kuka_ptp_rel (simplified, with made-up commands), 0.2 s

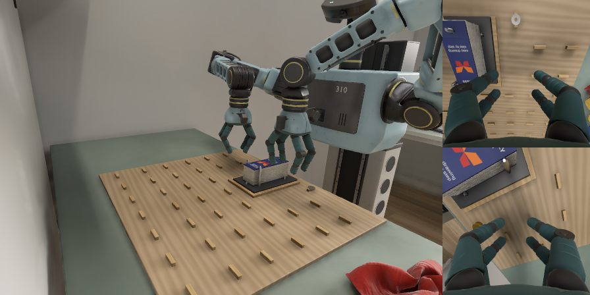R joints 116 54 -108 132 -77 83 -83, 348 -159 89, 0 0 -100, 92 -38 0, 34, tips 19 -25 131, 19 25 131, -19 25 131, -19 -26 131. L joints 149 19 -132 122 -43 57 157, 351 72 116, 0 0 -100, -1 100 0, 55, tips 19 35 131, 19 -36 131, -19 -36 131, -19 35 131. Torso joints 581. Base. Camera 837 515 357, -51 -80 -31, -85 53 3

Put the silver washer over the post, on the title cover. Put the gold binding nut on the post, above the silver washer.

R: PTP_REL {A1 -1.48, A2 -0.33, A3 0.44, A4 0.08, A5 -1.27, A6 0.01, A7 -23.87}
R: GRIP(34.3)
L: GRIP(55.0)
